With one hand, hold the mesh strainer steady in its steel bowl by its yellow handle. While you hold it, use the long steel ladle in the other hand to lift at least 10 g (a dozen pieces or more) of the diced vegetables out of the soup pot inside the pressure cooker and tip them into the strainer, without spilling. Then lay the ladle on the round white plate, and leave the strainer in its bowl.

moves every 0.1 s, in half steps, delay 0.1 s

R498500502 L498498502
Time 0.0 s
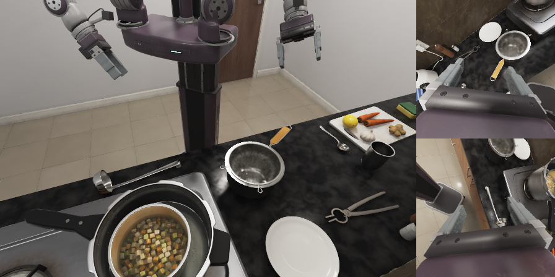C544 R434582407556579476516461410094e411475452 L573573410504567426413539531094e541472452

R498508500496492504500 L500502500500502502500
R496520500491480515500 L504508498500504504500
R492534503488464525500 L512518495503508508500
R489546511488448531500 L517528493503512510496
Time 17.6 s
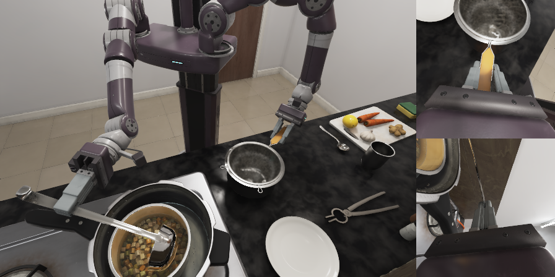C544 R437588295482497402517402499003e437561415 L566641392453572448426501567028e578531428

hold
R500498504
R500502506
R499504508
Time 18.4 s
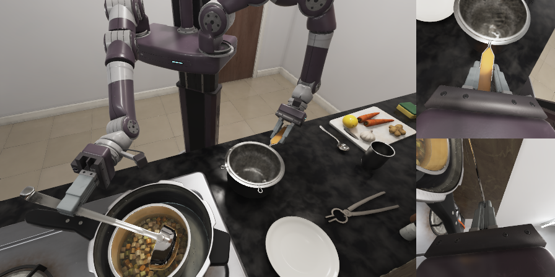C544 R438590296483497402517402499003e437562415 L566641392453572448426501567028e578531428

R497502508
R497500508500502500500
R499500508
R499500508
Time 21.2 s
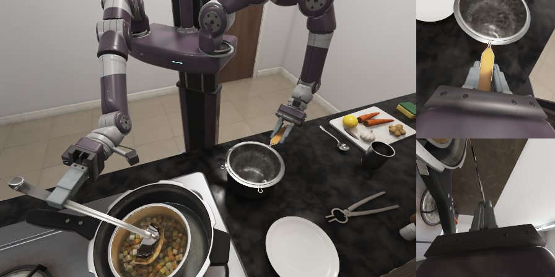C544 R432588299482498402533406496003e434555416 L566641392454572448426501567028e578531428

R504488504503500514500
R504488504503500514500
R502492502503500510500
hold
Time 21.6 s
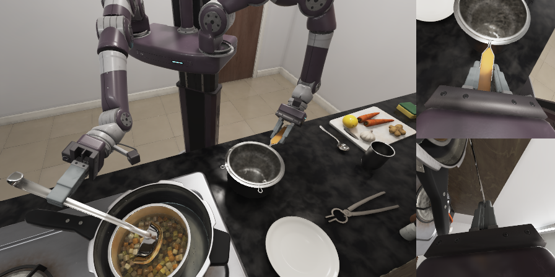C544 R433586299482499402540408494003e435553416 L566641392453572448426501567028e578531428

hold
hold
R500494504501500508500
R504488504501500512500
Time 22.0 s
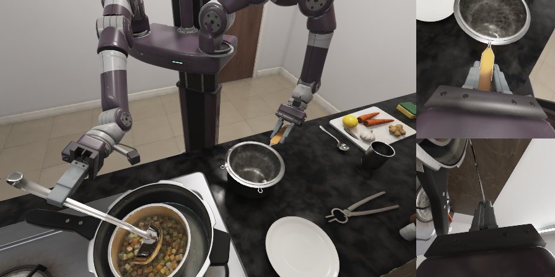C544 R433586299482499402540409494003e435553416 L566641392454572448426501567028e578531428

R508482503503500516500
R512478501503500518500
R516478501501500518500
R518476503502500520500
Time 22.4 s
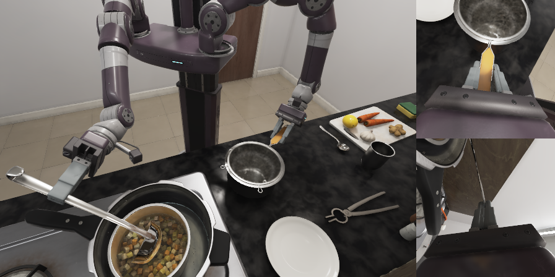C544 R436582298483498402549413493003e436550416 L566641392453572448426501567028e578531428

R518474503502500520500
R518476501500500520500
R518478501500500520500
R520476502500498520500
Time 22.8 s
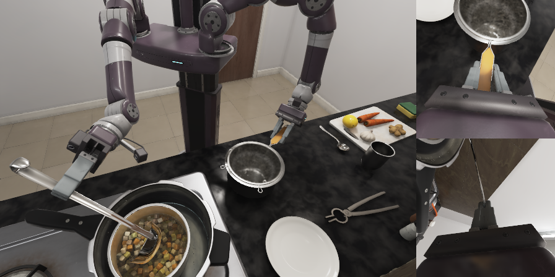C544 R440578298483497402560421492003e438548416 L566641392453572448426501567028e578531428

R520476502500498520500
R522478502499500518500
R524478502499500518500
R526478502500498520500
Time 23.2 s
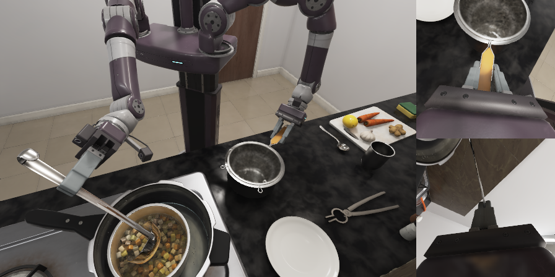C544 R445574298484495401571430492003e441546416 L566641392454572448426501567028e578531428

R528478502500496520500
R528480502500496520500
R530480500500498520500
R532482500500498520500
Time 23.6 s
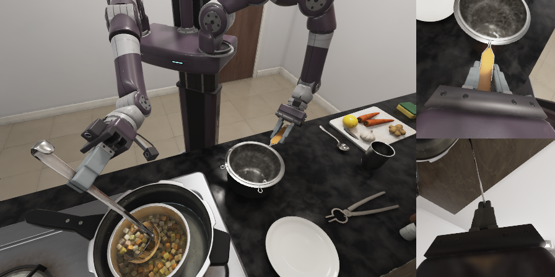C544 R452570297487493401581442493003e443546416 L566641392453572448426501567028e578531428

R532484502500496520500
R532484502498494520500
R534482501498494520500
R536484503498494520500
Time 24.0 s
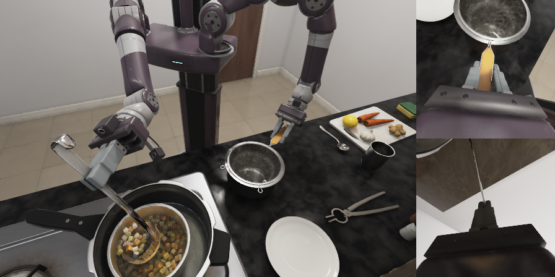C544 R459567296491491401590456496003e446547416 L566641392453572448426501567028e578531428

R536480503497494518500
R533476505497492516500
R527468506497492514500
R521458506497492510500
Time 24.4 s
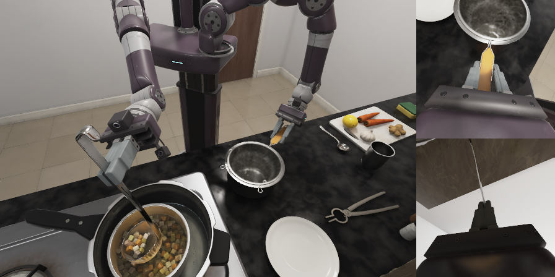C544 R467563296497489401595469501003e448547416 L566641392453572448426501567028e578531428

R517452507497492508500
R513450507496494506500
R511450507496494506500
R511452507496494504500
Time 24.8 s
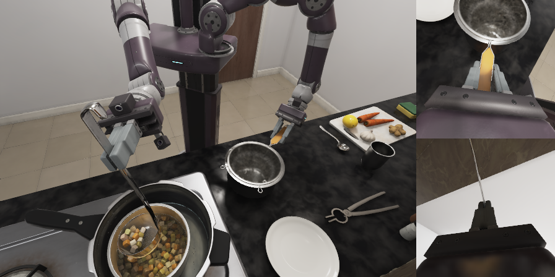C544 R470554297503487401597475506003e448541417 L566641392454572448426501567028e578531428

R506460506496496502500
R504472506496496502500
R500482504
R498492504
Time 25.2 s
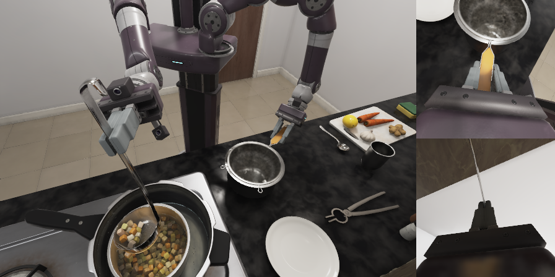C544 R472547297506485401597477510003e448536418 L566641392454572448426501567028e578531428

hold
hold
hold
hold
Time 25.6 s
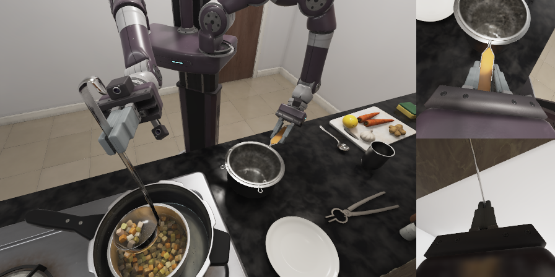C544 R472546297506485401597477510003e448536418 L566641392454572448426501567028e578531428

R498496506
R499494508
hold
hold
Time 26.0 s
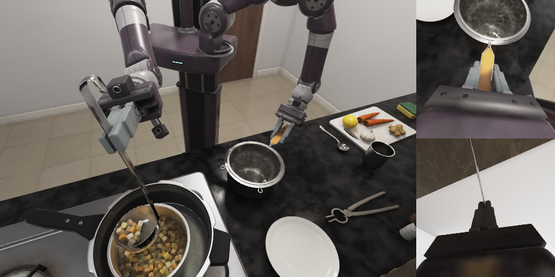C544 R472546298506485401597477510003e448535418 L566641392454572448426501567028e578531428

hold
R498498504500500502500
hold
hold
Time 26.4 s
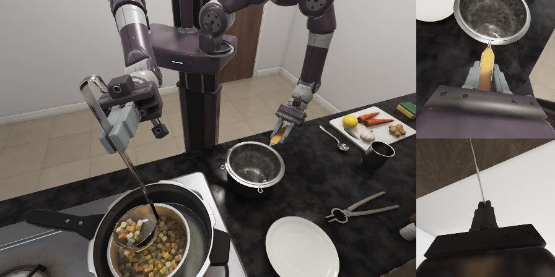C544 R472546298506485401597478510003e448535418 L566641392454572448426501567028e578531428

hold
hold
hold
hold
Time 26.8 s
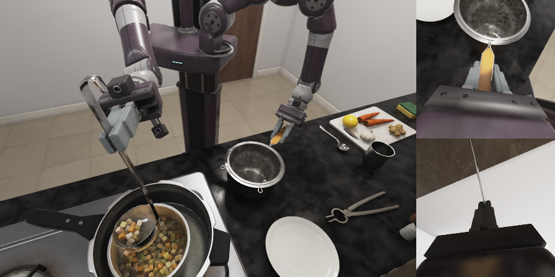C544 R472546298506485401597478510003e448534418 L566641392453572448426501567028e578531428

hold
R502496504500500502500
R508496503502498504500
R516496503503496508500
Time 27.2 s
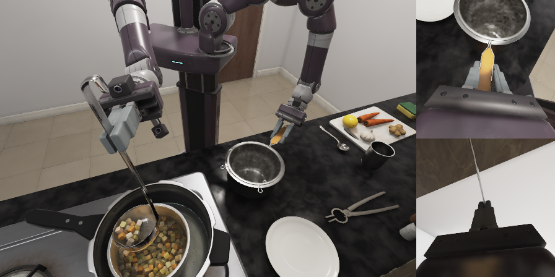C544 R473546298507486401597479510003e448535418 L566641392454572448426501567028e578531428

R522496502503496512500
R533496505505494514500
R541496511507490513500
R544494523507486511500
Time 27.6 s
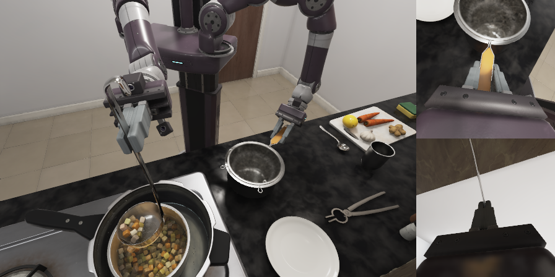C544 R479546298512491401598487513003e450534419 L566641392453572448426501567028e578531428

R545494533507484508500
R545492541504484504500
R548492544504484502500
R552492546504484500500
